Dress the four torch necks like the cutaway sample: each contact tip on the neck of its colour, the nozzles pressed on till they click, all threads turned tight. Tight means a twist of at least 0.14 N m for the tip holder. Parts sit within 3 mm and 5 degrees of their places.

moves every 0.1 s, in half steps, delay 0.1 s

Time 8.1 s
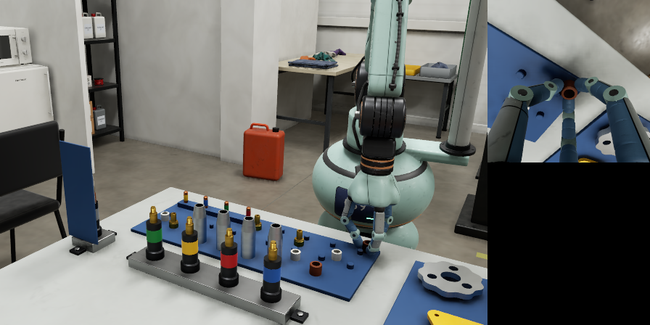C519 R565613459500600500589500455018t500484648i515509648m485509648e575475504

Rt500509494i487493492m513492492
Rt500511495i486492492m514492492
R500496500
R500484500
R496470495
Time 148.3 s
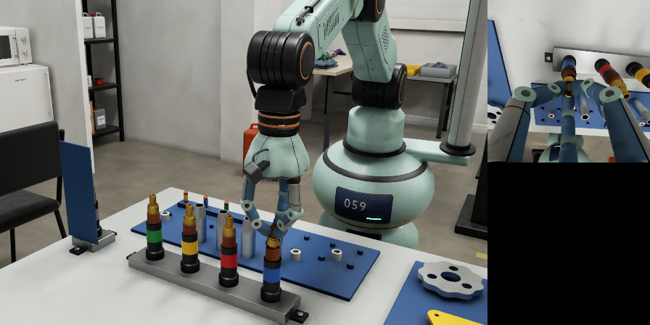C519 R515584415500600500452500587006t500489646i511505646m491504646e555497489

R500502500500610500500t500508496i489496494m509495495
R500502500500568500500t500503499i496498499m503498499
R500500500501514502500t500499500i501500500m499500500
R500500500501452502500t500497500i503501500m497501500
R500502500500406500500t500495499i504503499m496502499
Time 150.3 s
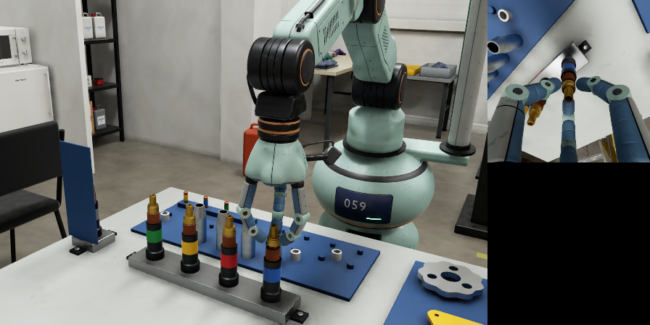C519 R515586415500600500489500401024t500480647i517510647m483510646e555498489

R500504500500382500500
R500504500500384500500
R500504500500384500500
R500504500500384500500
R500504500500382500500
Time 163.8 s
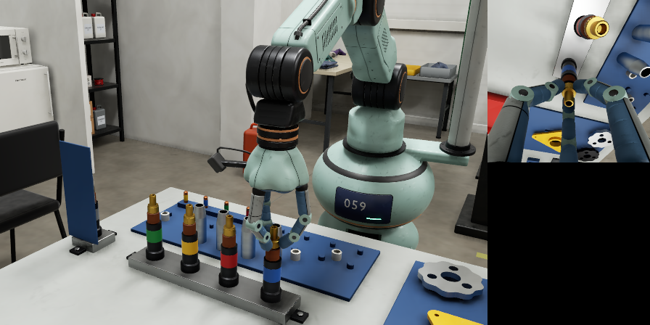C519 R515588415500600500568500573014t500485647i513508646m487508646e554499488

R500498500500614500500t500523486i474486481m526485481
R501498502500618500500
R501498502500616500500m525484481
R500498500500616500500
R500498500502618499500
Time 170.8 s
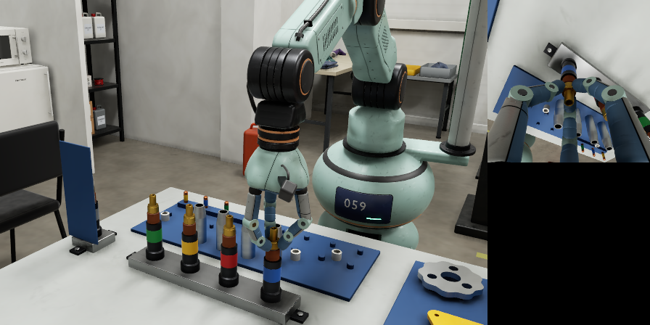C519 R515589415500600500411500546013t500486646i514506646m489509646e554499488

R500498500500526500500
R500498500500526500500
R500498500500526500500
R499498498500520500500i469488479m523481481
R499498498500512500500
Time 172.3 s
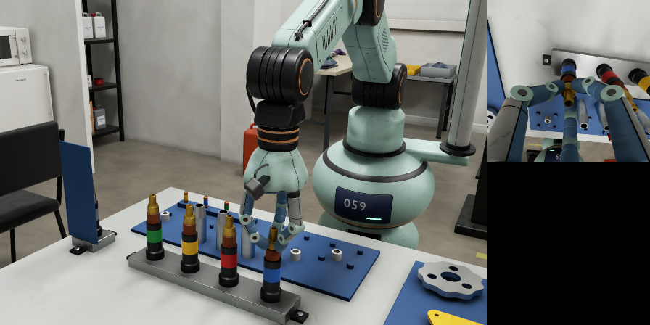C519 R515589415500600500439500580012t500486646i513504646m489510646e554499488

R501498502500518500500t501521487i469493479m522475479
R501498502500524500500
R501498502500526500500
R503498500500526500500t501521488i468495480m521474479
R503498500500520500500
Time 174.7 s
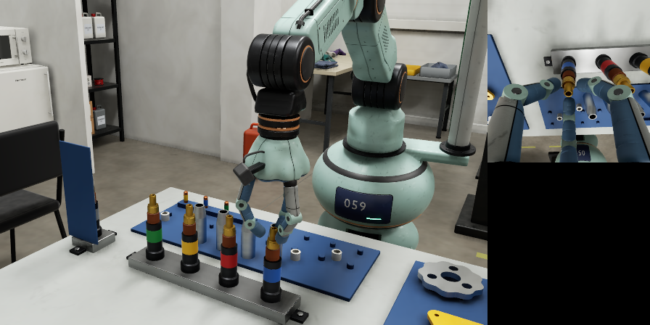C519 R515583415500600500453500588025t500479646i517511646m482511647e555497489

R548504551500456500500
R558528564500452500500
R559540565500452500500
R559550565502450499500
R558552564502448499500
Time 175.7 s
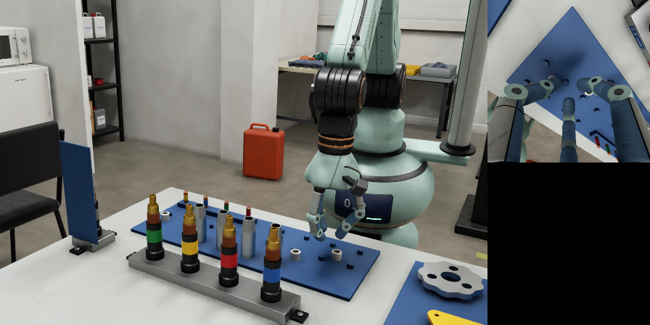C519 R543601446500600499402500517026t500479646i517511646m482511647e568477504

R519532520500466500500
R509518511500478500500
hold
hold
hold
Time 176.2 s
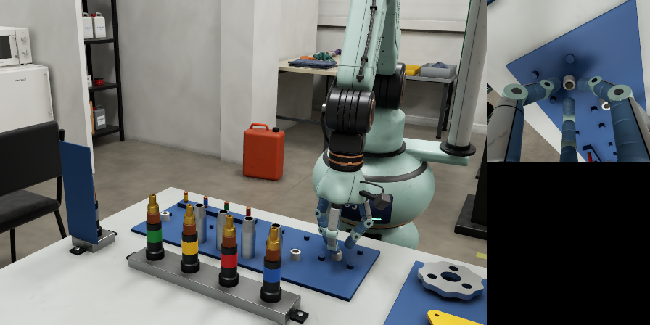C519 R548608452500600500400500492026t500479646i517511646m482511647e569478503

R500514500
R500526500t500504500i497497500m504497500
R500524500
R500514500t500504500i497497500m505497500
R500506500t500504500i496498500m505497500
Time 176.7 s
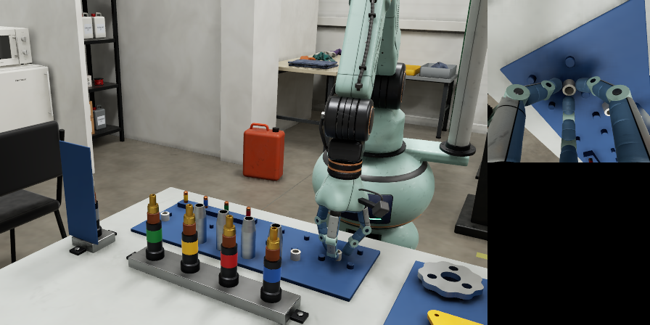C519 R548612451500600500400500492020t500482646i516509646m484509647e568480500

Rt500504500i496498500m505497500
Rt500502499i497499499m503498498
Rt500505497i492495496m509495495
Rt500509495i488493492m513493491
Rt500510495i487492492m514493492
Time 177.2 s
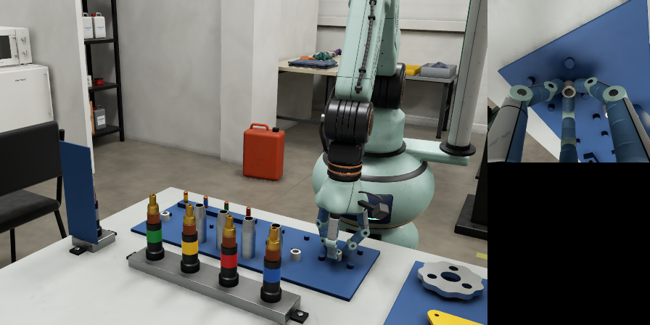C519 R548613451500600500400500492015t500484646i514508647m487507647e568480500

R500498500
R500486500i487494493m512493493
R497468497
R486444483m511492493
R470428467
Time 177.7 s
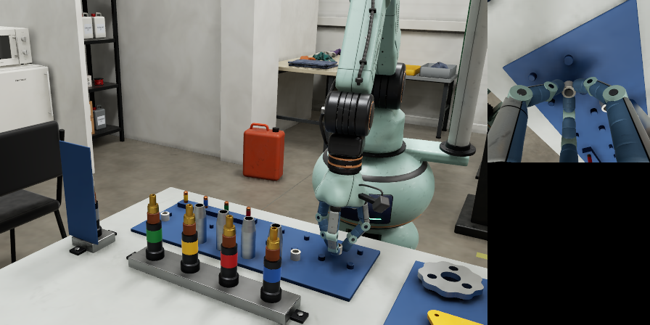C519 R548608451500600500400500492013t500485646i514507646m488507646e568478502

R455428452
R447436442
R442440436
R440444433
R440450433
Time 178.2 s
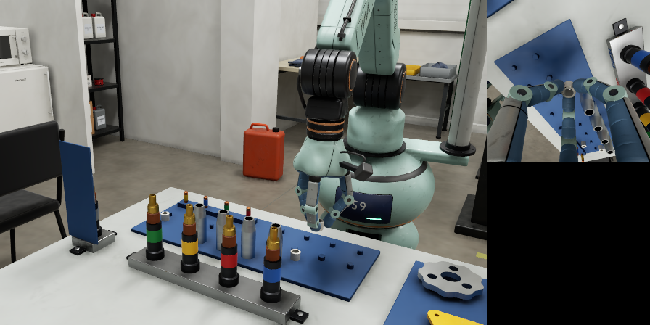C519 R534590436500600500400500492013t500485646i514507646m488507646e566478503

R438454432
R437458430
R441466435
R454482450
R472498469
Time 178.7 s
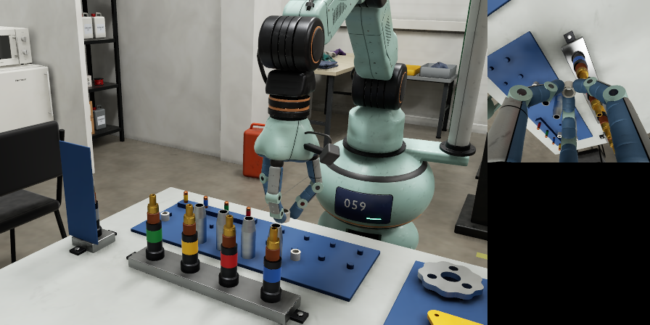C519 R517578418500600500400500492013t500485646i514507646m488507646e558491493

R489502486
hold
R500500500
hold
R499502498
R499504498
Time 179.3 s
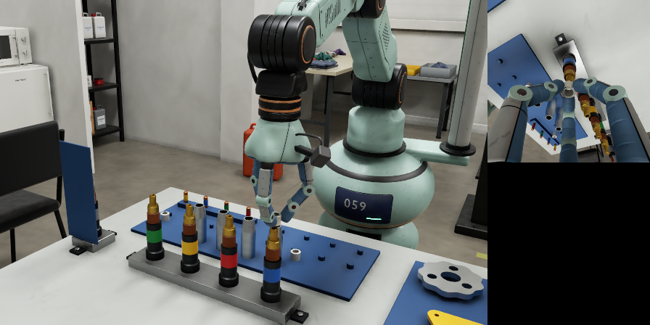C519 R515578415500600500400500492013t500485646i514507646m488507646e555495490

R499506498
R502508499
R502510499i487495493m510492493
R500512500
R500512500
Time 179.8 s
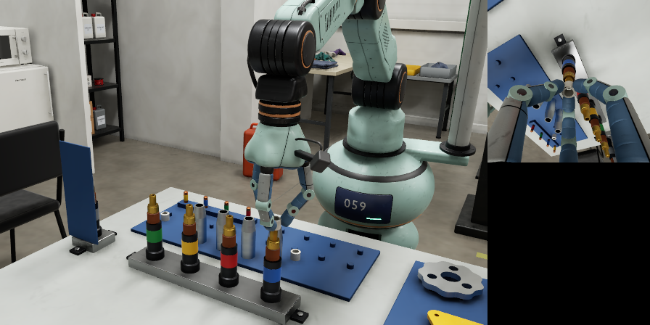C519 R515580415500600500400500492013t500485646i513507646m488507646e555496490

R500512500
R500512500
R500510500
R500510500
R500512500
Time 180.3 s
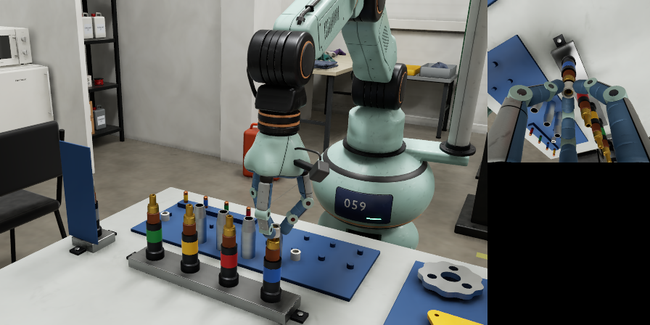C519 R515584415500600500400500492014t500485646i513508645m487506646e555497489

R500510500t500510495i489493494m512493494
hold
R500500500
hold
hold
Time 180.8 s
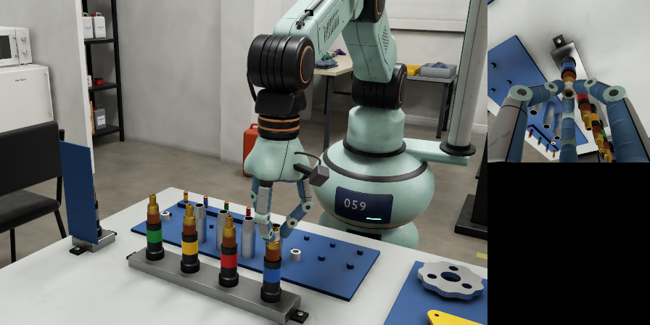C519 R515585415500600500400500492013t500485646i513508646m487507646e555498489

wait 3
Rt500506497i492496496m508495496
Rt500501499i498499499m502499499
Rt500498500i501501500m499501500
Rt500497500i503502500m497502500
hold
hold
R500496500t500498500i501501500m497501500
R500482500i501501500m498501500
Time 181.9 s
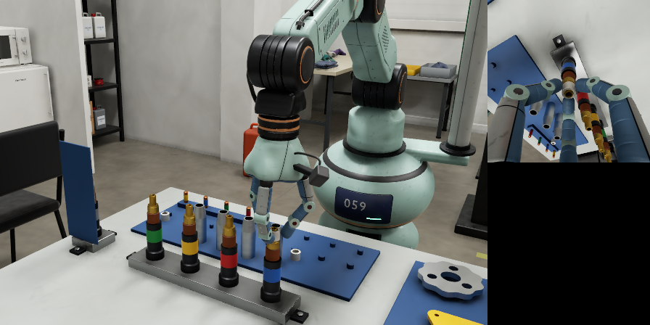C519 R515585415500600500400500492021t500482646i516509646m484509646e555498489

R500468503500498500500t500498501i502501501
R502460509500494500500
R508466522500490500500
R518492547500486500500m499501500
R526518569500486500500
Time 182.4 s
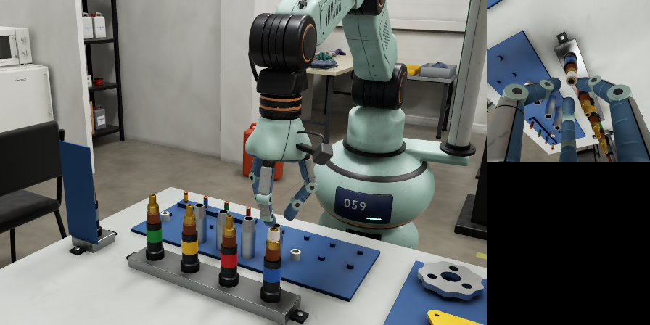C519 R516577417500600500401500488025t500479647i518510647m483510646e556493492

R532534583502484499500
R532542585502484499500
R532548583500484500500
R531552578500482500500
R529554572502482499500
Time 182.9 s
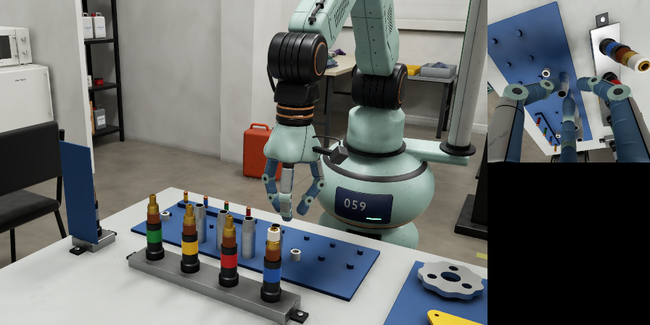C519 R524587439500600499404500473026t500479647i518510647m482510646e562479504

R521558557502484499500
R513566531500484500500
R504568507501486502500
R500554500503488500500
R500536500502490499500
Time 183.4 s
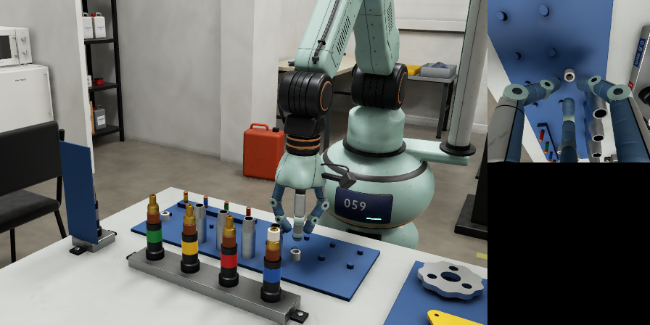C519 R529603451500600500409500458026t500479647i518510647m482510646e561479504

R500516500
R500504500498498501500
hold
hold
R500514500
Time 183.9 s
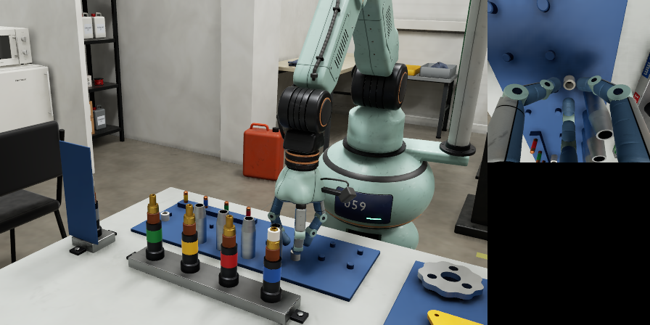C519 R529608451500600500411500454026t500479647i518510647m482510646e560481502

R500526500t500505500i496497500m504498500
R500524500
R500514500t500505500i495497500
Rt500505500i495498500m504498500
R500502500t500505500i499500500m504498500
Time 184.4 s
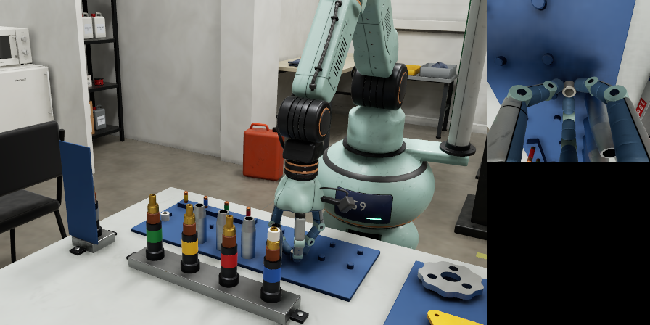C519 R529613451500600500411500454018t500484647i515508647m485509646e559484500

Rt500502499i496498498m502499499
Rt500505497i491495495m507496496
Rt500509494i487492492m511493493
Rt500507496i490494494m509495495
R500498500i491494495
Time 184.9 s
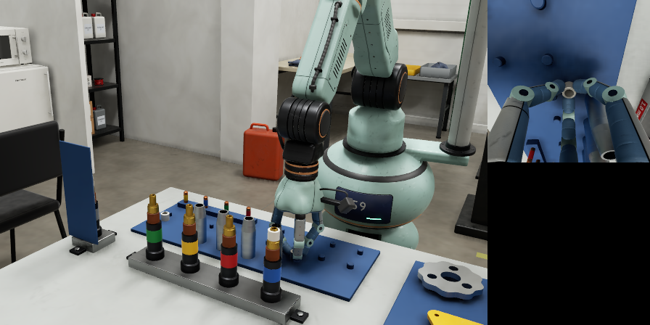C519 R529613451500600500411500454014t500486646i513507646m486508646e559484500

R500484500
R500464500
R500436500
R497414500
R485404489
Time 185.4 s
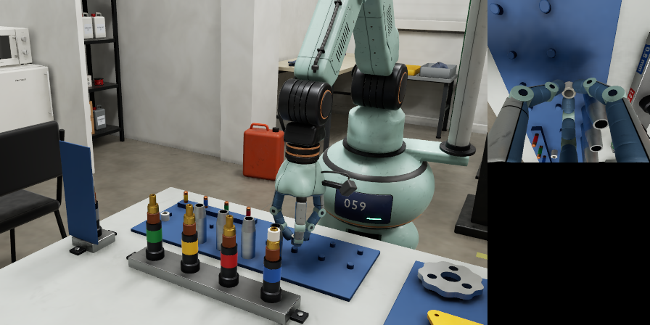C519 R529602451500600500411499454014t500486646i513507646m486508646e561480504

R470410476t500509496i489494494m511494494
R451422460502500499500t500510495i488493493m512494493
R438436447i487492493m513493493
R429454439
R424466436
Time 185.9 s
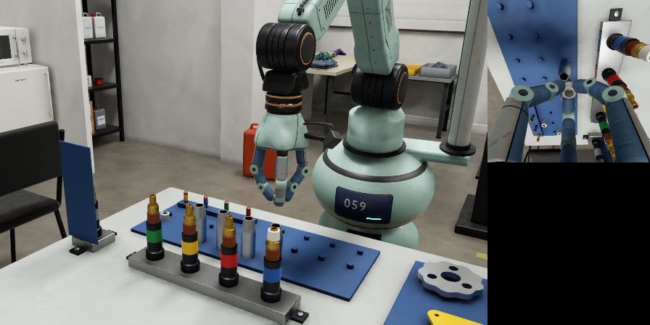C519 R517581441500600500411500454013t500486646i513507646m487507646e561477507

R422480434
R428492438
R445504455
R467512473
R487510487t500509496i490493494m511495495
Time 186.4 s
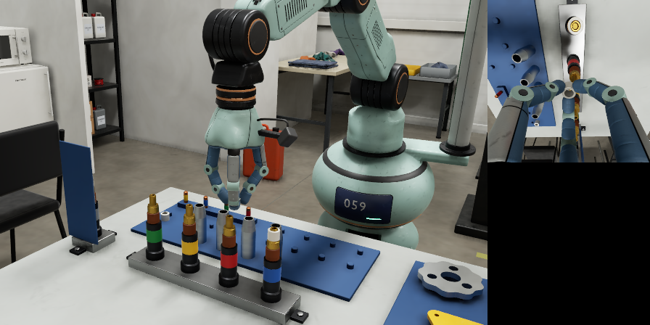C519 R499577426500600501411501454013t500486646i513507646m487507646e549493496

Rt500507497i491494496m509496496
R500502500i492494496
hold
Ri491494495
hold
hold
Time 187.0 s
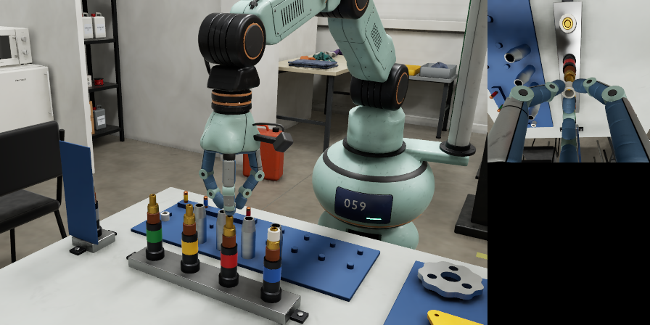C519 R498578425500600500411500454014t500486646i513507647m487508646e548496494

R499504498
R499508498
R499510498
R500512500
R500512500
R500510500
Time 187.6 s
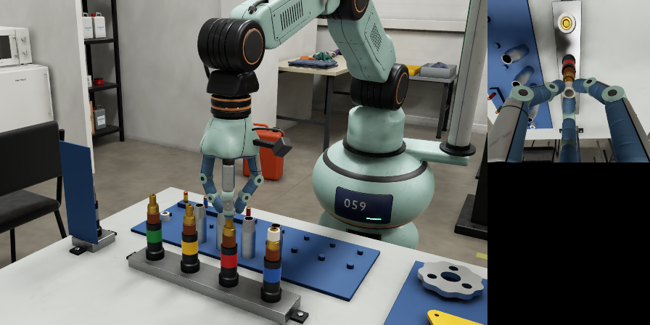C519 R498581425500600500411500454014t500486646i513507647m487508646e548497494

R500510500
R500512500
R500512500
R500512500
R500512500
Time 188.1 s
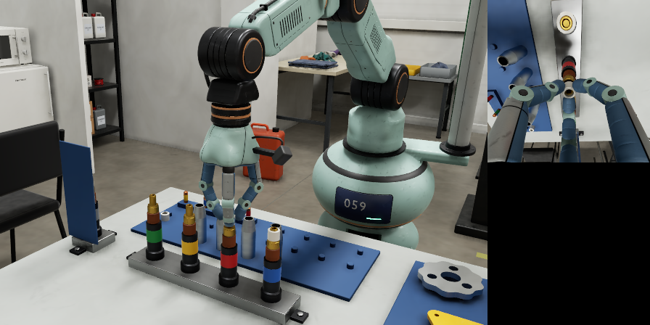C519 R498584425500600500411500454014t500486646i513507647m487508646e547497493

hold
R500500500
Rt500508497i489494495m510494495
hold
hold
hold
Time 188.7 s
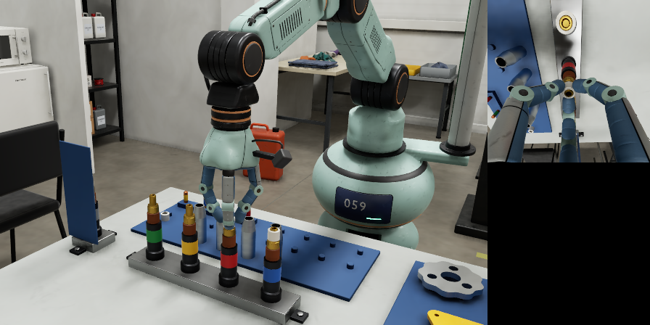C519 R498584425500600500411500454014t500486647i513507647m486508646e547498493

hold
Rt500507497i492495496m508495496
Rt500503499i497498499m503498499
Rt500499500i501500500m499500500
Rt500497500i503501500m498502500
Rt500495500i504502500m496502500
hold
Rt500497500i503502500m499501500
Ri501501500
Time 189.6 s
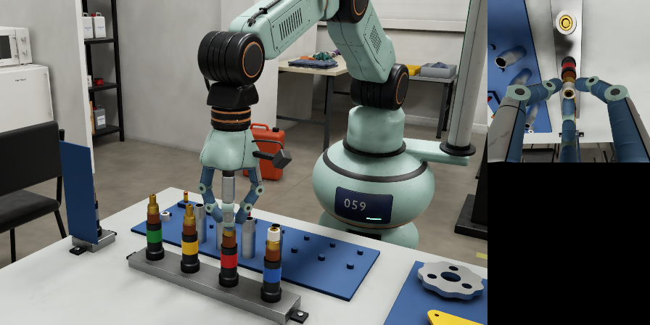C519 R498585425500600500411500454022t500481647i517509647m483510646e547498493

R500498500t500499500i501501500m500501500
R500484500
R498470504
R486470524500502500500
R471478550500504500500
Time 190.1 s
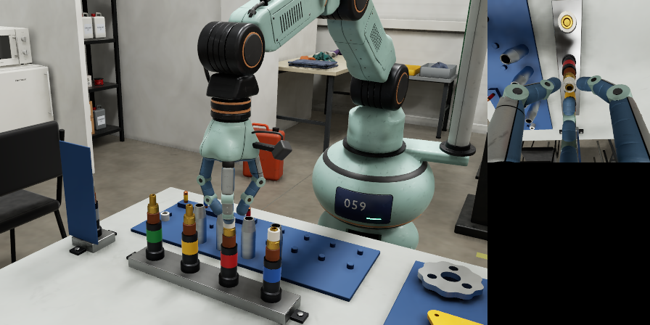C519 R497581426500600500411500454025t500479647i518510647m482511646e547497494

R457494574500506500500
R450510588500508500500
R449522592500508500500
R447528590500508500500
R449532589502510499500
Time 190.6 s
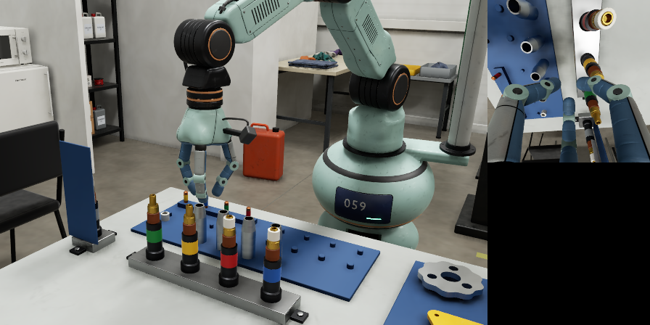C519 R485582448500600499408500460025t500479647i518510647m482511646e544489504

R449536589503510500500
R450538588501508502500
R452540586500508500500
R451544585500510500500
R452550583501510502500
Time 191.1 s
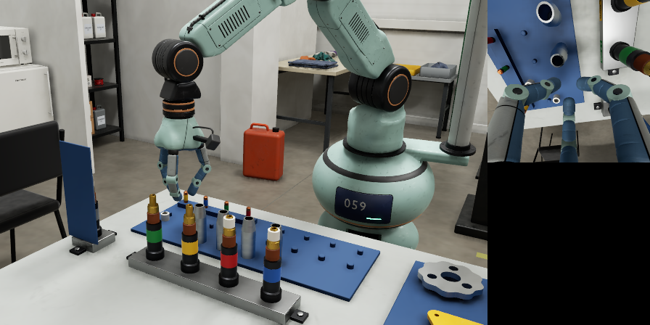C519 R471592473501600500405500468025t500479647i518510647m482511646e537488513

R454554579501508502500
R459556570501506502500
R471548550501506502500
R486536527500506500500
R496520511
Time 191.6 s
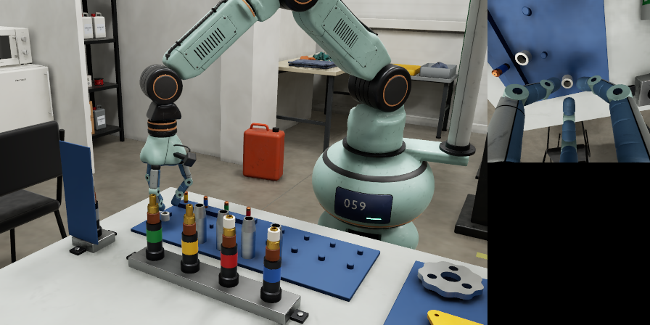C519 R461606490500600500403500475026t500479647i518510647m482511646e527493519

R498508504
hold
hold
R502514499
R502528499t500506500i495497500m504497501
R502526499
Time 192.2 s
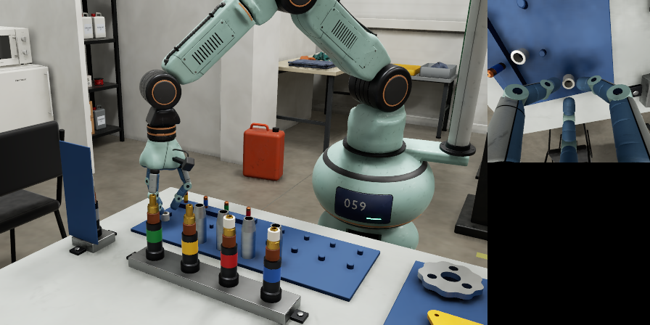C519 R461609491500600500403500476025t500479647i518510647m482511646e526495519

R500514500t500506500i495497500m504497500
R501506502t500506499i494497499m506497499
Rt500502499i497499499m503498499
Rt500505497i492496495m507495496
Rt500509495i487492492m512492493
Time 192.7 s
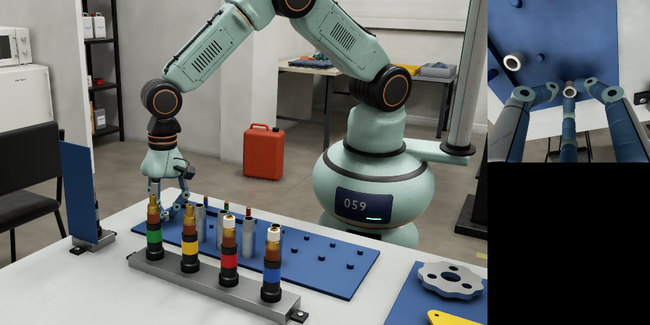C519 R461613491500600500403500476015t500486647i514508648m486508648e525496518

Rt500511494i485491491m515491491
Rt500508497i490494495m511495495
R500498500t500507497
R500486500
R499470496
